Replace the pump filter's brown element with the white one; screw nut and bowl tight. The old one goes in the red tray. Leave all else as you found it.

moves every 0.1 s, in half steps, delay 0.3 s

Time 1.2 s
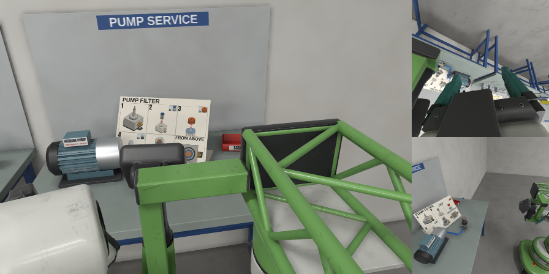C525 R452585323470582549439523424094e485601244

hold
R500496500
R500490500e500490500
R500480500e500480500
R500470500e500470500
R500462500e500462500
R500454500e498456502
R500452500e498454502
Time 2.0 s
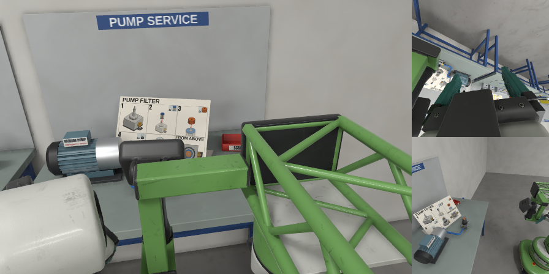C525 R452582323470582549439523424094e485599244

R500450500e500452502
R502452500e500452500
R502456500e500456500
R500460500e500462500
R500460500e502458500
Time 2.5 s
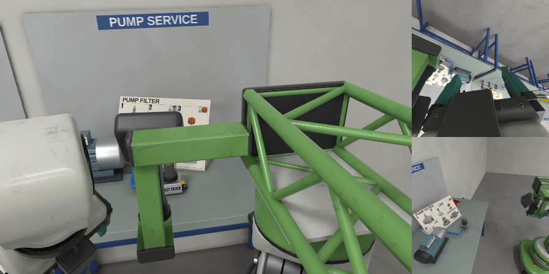C525 R452569323470582549439523424094e485587244

R500458500e500458500
R500462500e500464500
R500460500e500462500
R500454500e500454500
R500452500e500454500
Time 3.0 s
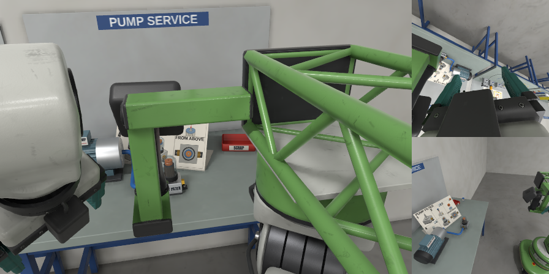C525 R452558323470582549439523424094e485575244

R500456500e500456500
R500458500e500458500
R500458500e500460500
R500456500e500458500
R500458500e500458500
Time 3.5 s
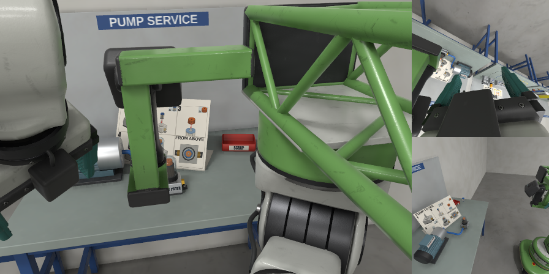C525 R452546323470582549439523424094e485563244

R502462500e500462500
R502466500e500466500
R500470500e502468500
R500466500e502466500
R500466500e504464501
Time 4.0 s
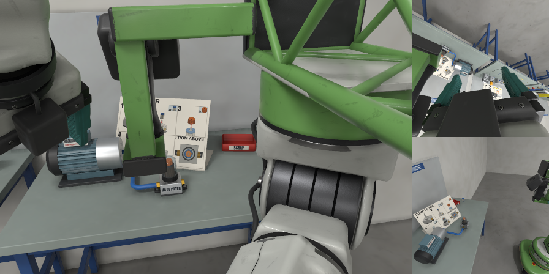C525 R452535323470582549439523424094e485552244

R500472500e502474498
R500482500e498484502
Re500492500
hold
hold
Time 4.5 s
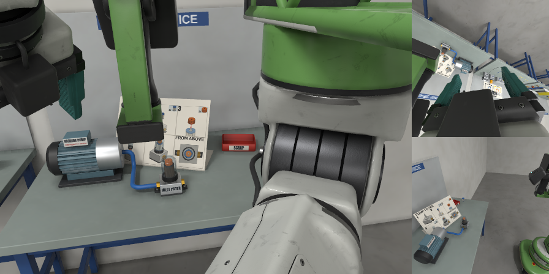C525 R452527323470582549439523424094e485543244

hold
hold
B503498500
B508496500
B514493500
B520490500
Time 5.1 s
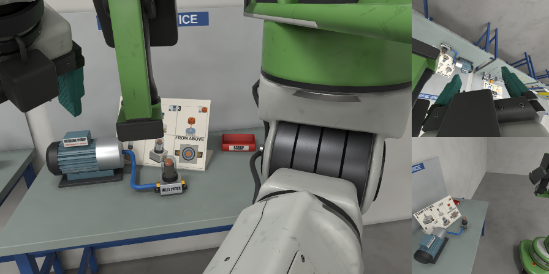C525 R452527323470582549439523424094e485542244

B525488500
B530486500
B534483500
B538481500
B541480500
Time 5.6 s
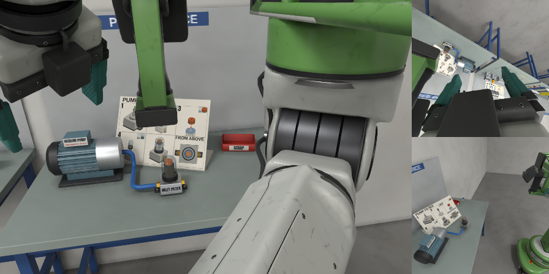C525 R456527334470582549439523424094e488542253

B543478500
B545477499
B547477499
B547477500
B546478500
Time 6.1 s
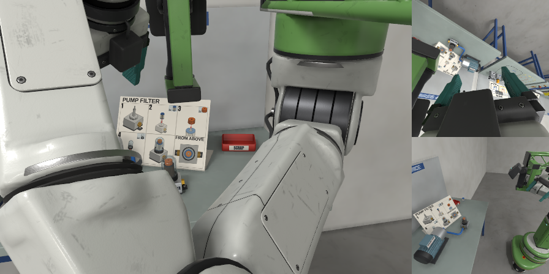C525 R463527358470582549439523424094e495542276

B544478500
B542479500
B540480500
B536482500
B532485500
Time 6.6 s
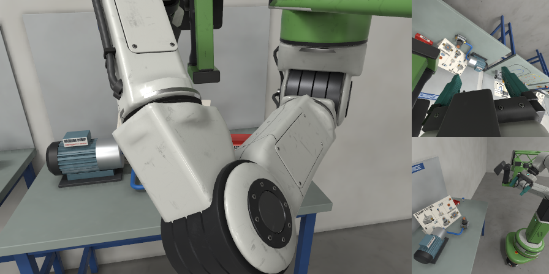C525 R471527386470582549439523424094e504542304

B527487500
B522489500
B517491500
B511494500
hold
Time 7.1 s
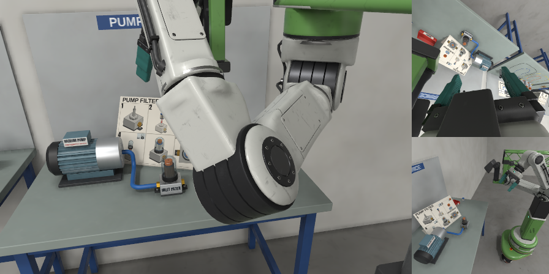C525 R477527405470582549439523424094e510542324

hold
hold
hold
hold
hold
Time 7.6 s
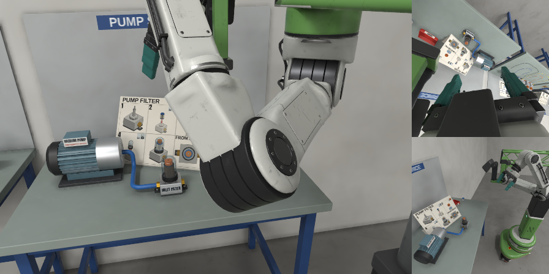C525 R479527409470582549439523424094e512542330

R486522510488498502500
R470546519473496506500
R460566532468498507500e466476519
R455576539468498507500e459482524
R454584547472498507500e457486529
R456584553479500507500e465478525
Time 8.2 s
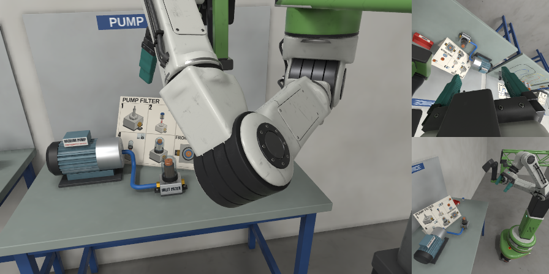C525 R476532411468586540439514422094e509540331

R462584556485502506500e465482529
R466582557489502506500e455504539
R469582562491504505500e448520546
R473584566495504503500
R478580569498504502500
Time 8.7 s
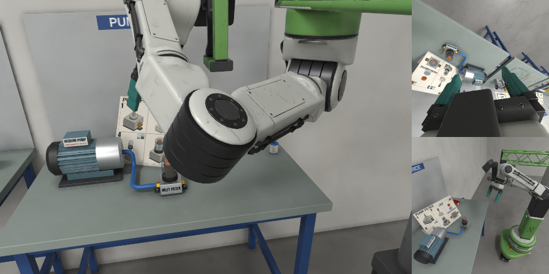C525 R464554424463591520440492421094e498536339

R484580572500506500500
R487580575502506498500
R493580578502508498500e462540556
R499578579503508496500
R503576580501508492500
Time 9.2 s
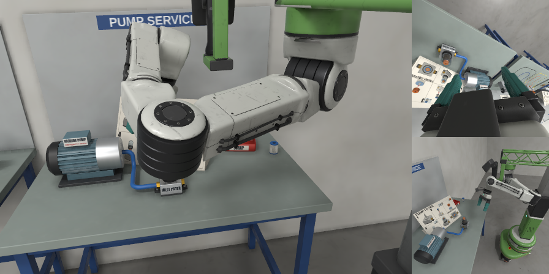C525 R457577442462591517437487424094e485544352

R507576580500506488500
R513576581498506486500
R519574580495508483500
R521570581491508482500
R525568579485506479500
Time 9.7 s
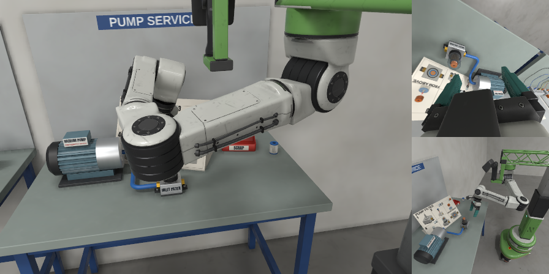C525 R456598463469593520431492428094e475555370

R530566576482506475500
R529558566480506474500
R526546551480506476500
R517524529486502485500
R507506509495500495500
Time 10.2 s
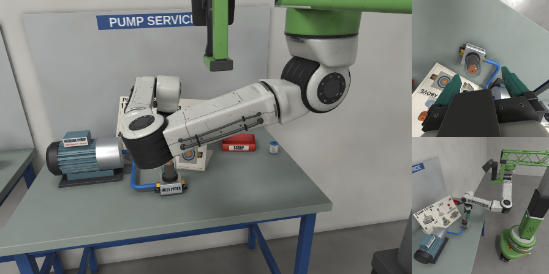C525 R463618485488599510426498433094e469564396

R500498500
hold
hold
hold
R488488500500502500482
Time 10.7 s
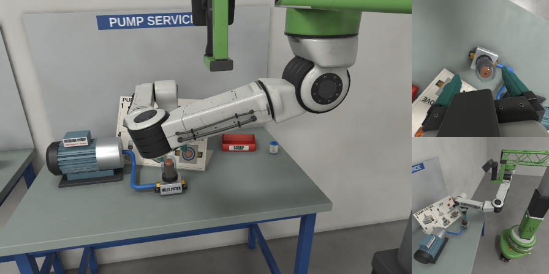C525 R466624492500600500424500435094e468566410

R476486498500506500500
R480520499500508500500
R492560499500510500500
R498578500500512500500
R498574500502510500500e510528500
R500560500502506500500
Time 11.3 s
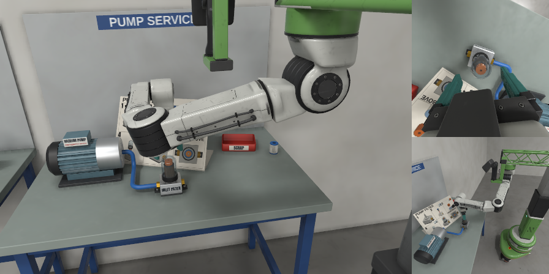C525 R463624492500600500422500438085e468566410

R500542498500504502500
R502522500
hold
R500500500
hold
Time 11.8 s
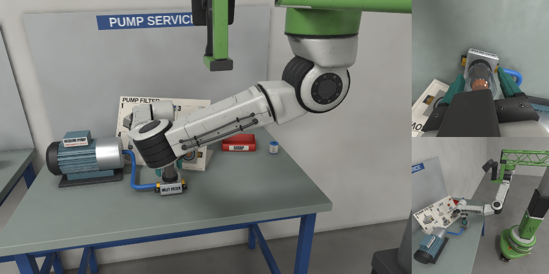C525 R462642492500600500417500444076e471573410

R500498500500500500460
R500498500500500500460
R500500500500500500460
R500500500
R500500500500500500460
R500498500500500500460
R500498500500500500490
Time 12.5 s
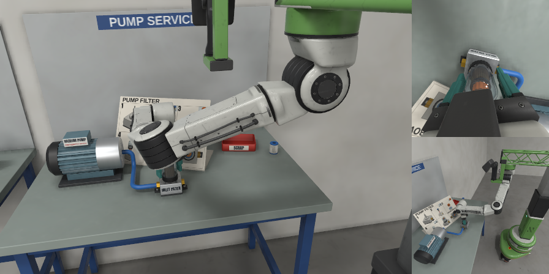C525 R462643492500600500417500444067e471574410

R500498500500500500490
R500498500500492500490
R500498500500454500500
R500498498500410500500
R500498500500390500500
R500498500500388500500
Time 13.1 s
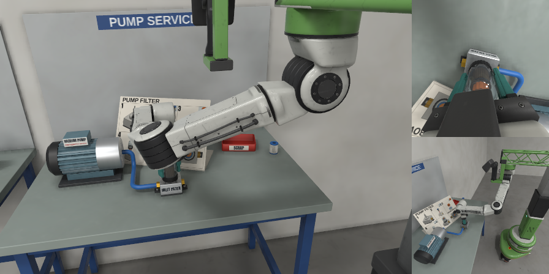C525 R462643492500600500418500443058e471574410

R500498500500388500500e512524498
R500498500502388500500
R500498500502390500500
R500498500500390500500
R500498500500388500500e516526503
